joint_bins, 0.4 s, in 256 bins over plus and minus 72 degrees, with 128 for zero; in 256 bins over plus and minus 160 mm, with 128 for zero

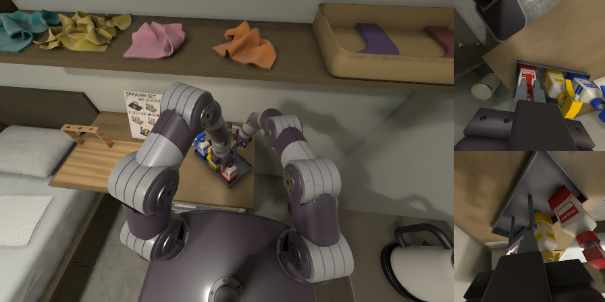R joints -15 55 32 50 35 42 73, 539 31 162, -1 40 -92, -100 -9 -3, 0. L joints -19 23 38 97 -1 22 160, 389 74 211, -1 1 -100, 65 76 0, 13. Torso joints 837. Base. Camera 8 8 921, 55 6 -83, 11 -99 0

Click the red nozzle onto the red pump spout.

128 128 128 128 128 128 128 1 127 129 127 126 128 129 129 0 128 128 128 128
